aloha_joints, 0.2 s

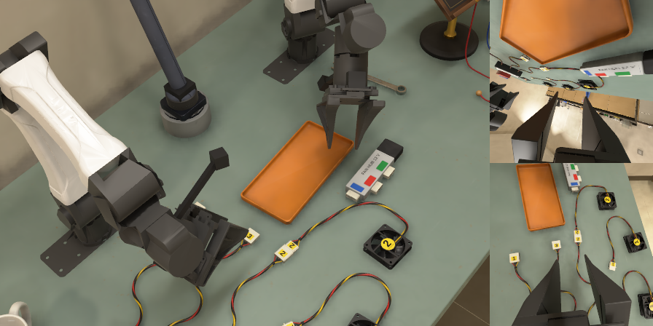R joints -2 -13 129 51 58 87, 314 -183 118, 21 52 -83, 97 1 25, 45. L joints 31 -14 136 9 72 -3, 333 79 94, 46 -63 -62, 72 68 -16, 45. Camera 768 -542 968, -48 42 -77, 74 67 -9
[0.539, -0.238, 2.368, 0.155, 1.262, -0.057, 0.60, -0.042, -0.220, 2.247, 0.896, 1.009, 1.513, 0.60]

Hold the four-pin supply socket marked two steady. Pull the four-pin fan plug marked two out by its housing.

[0.598, -0.070, 2.203, 0.205, 1.209, -0.213, 0.60, -0.013, -0.094, 2.184, 0.894, 1.009, 1.506, 0.60]
